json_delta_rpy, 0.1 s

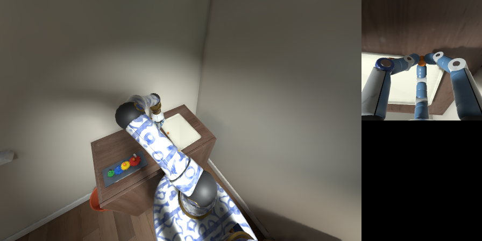R 577 -44 51, 1 0 -100, 95 -33 1, 9, tips 0 -12 145, 11 7 145, -10 6 145. Base. Camera 8 111 755, 57 -34 -75, -51 -86 0

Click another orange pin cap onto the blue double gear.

{"arm": {"position": {"x": -10.2, "y": 19.9, "z": 4.2}, "rotation": {"roll": 0.0, "pitch": -0.1, "yaw": 1.7}, "grip": 0.00}}
